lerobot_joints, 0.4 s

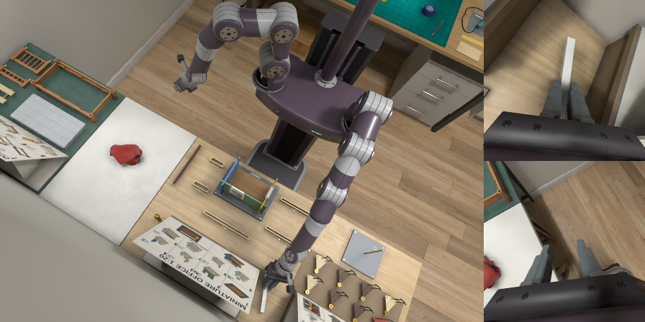R joints 58 2 77 86 -104 25 -29, 170 -537 214, -17 -51 -85, -95 32 -1, 43. L joints 3 97 14 27 55 7 147, 693 202 30, 61 -7 -79, 29 -91 30, 16. Torso joints 876. Base. Camera 785 0 1329, -37 -11 -92, -49 87 9
{"right_j1.pos": 58.2, "right_j2.pos": 2.1, "right_j3.pos": 76.5, "right_j4.pos": 85.6, "right_j5.pos": -103.9, "right_j6.pos": 24.8, "right_j7.pos": -28.9, "right_grip.pos": 46, "left_j1.pos": 3.3, "left_j2.pos": 97.5, "left_j3.pos": 14.5, "left_j4.pos": 26.6, "left_j5.pos": 54.6, "left_j6.pos": 7.1, "left_j7.pos": 147.5, "left_grip.pos": 17, "t1.pos": 876.0, "forward.pos": 0.0, "left.pos": 0.0, "turn_left.pos": 0.0}

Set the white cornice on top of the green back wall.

{"right_j1.pos": 58.3, "right_j2.pos": 2.0, "right_j3.pos": 76.6, "right_j4.pos": 85.6, "right_j5.pos": -104.1, "right_j6.pos": 24.7, "right_j7.pos": -28.9, "right_grip.pos": 46, "left_j1.pos": 3.5, "left_j2.pos": 70.1, "left_j3.pos": 53.2, "left_j4.pos": 16.3, "left_j5.pos": 63.2, "left_j6.pos": 6.6, "left_j7.pos": 138.7, "left_grip.pos": 0, "t1.pos": 876.0, "forward.pos": 0.0, "left.pos": 0.0, "turn_left.pos": 0.0}
